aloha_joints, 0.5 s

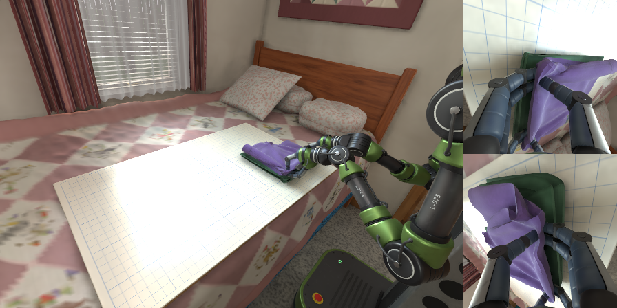R joints -34 -17 129 -45 -57 -133, 467 -86 67, 50 -1 -87, -86 11 -50, 0, tips 0 -8 142, 12 9 145, -12 9 145. L joints -31 -17 129 -39 -52 -139, 474 90 68, 50 -2 -87, 86 6 50, 0, tips 0 7 141, 12 -9 145, -12 -10 145. Torso joints 472. Base. Camera 144 853 614, 56 -64 -53, -71 -70 9
[-0.538, -0.301, 2.254, -0.686, -0.915, -2.421, 0.00, 0.000, 0.007, 0.141, 0.012, -0.009, 0.145, -0.012, -0.010, 0.145, -0.596, -0.296, 2.248, -0.786, -0.988, -2.318, 0.00, 0.000, -0.008, 0.142, 0.012, 0.009, 0.145, -0.012, 0.009, 0.145, 0.472, 0.000, 0.000, 0.000]

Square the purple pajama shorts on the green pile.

[-0.541, -0.299, 2.271, -0.679, -0.933, -2.433, 0.26, 0.000, 0.027, 0.146, 0.012, -0.025, 0.147, -0.012, -0.025, 0.147, -0.602, -0.293, 2.263, -0.781, -1.005, -2.329, 0.25, 0.000, -0.027, 0.145, 0.012, 0.024, 0.146, -0.012, 0.025, 0.147, 0.472, 0.000, 0.000, 0.000]
